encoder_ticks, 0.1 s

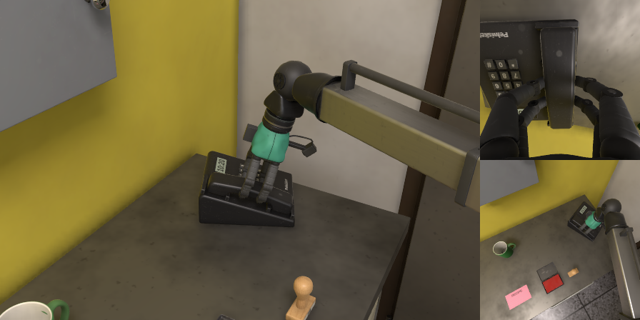R joints 70 183 253 13 -80 -142, 425 -884 76, 26 -9 -96, 32 95 0, 34, tips 18 -24 146, 18 25 146, -18 25 146, -18 -25 146. Torso joints 843. Camera 706 -26 669, -24 -83 -50, -96 27 2
2846,183,253,2192,1137,428,34,18,-24,146,18,25,146,-18,25,146,-18,-25,146,843

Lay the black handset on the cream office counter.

2846,183,253,2192,1138,428,19,18,-2,137,18,-6,132,-18,-6,132,-18,7,133,852
